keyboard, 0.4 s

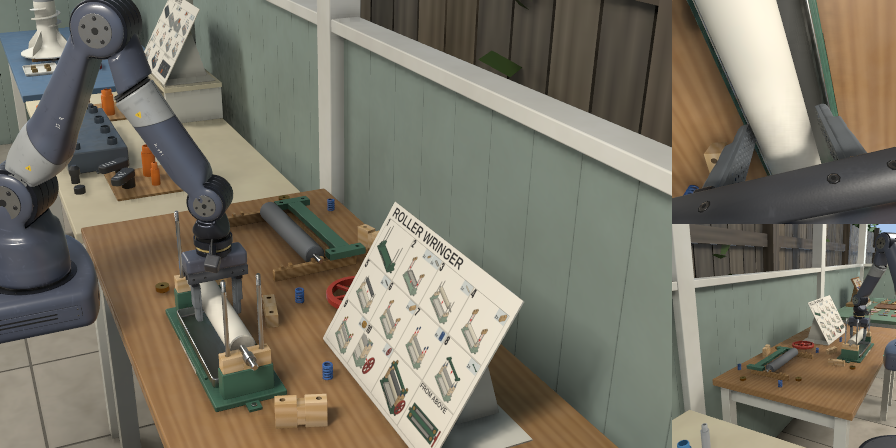R -225 809 1437, 0 100 0, -92 0 -39, 62. Base. Camera 898, 0 41 91, 100 1 0

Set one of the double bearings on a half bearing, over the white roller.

> d4 r36 s5 z42
